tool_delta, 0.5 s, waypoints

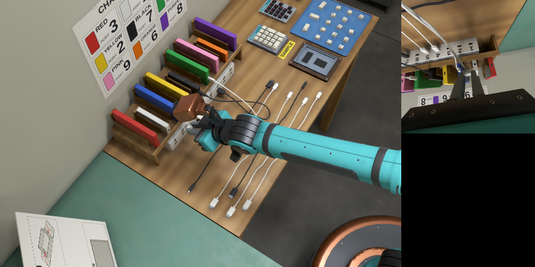R -90 1051 603, -65 61 45, -55 3 -84, 15. Camera 1199, -6 87 49, 100 6 0

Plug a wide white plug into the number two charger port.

R564485574500507504485
